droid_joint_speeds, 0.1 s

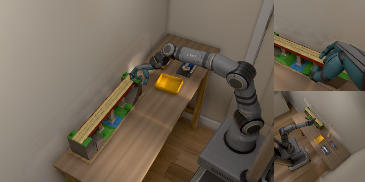R joints -46 14 -46 92 -124 -50 160, 538 171 199, -7 55 -83, 99 14 1, 15, tips 14 20 91, 14 58 92, 6 36 63. Torso joints 408. Base. Camera -55 897 1095, 45 -54 -71, -78 -62 -2

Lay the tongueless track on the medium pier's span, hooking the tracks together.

[-0.03, -0.03, 0.00, 0.02, -0.03, 0.02, 0.02, 0.81, 0.000, 0.000, 0.000, 0.000, 0.000, 0.000, 0.000, 0.000, 0.000, 0.000, 0.000, 0.000, 0.00]
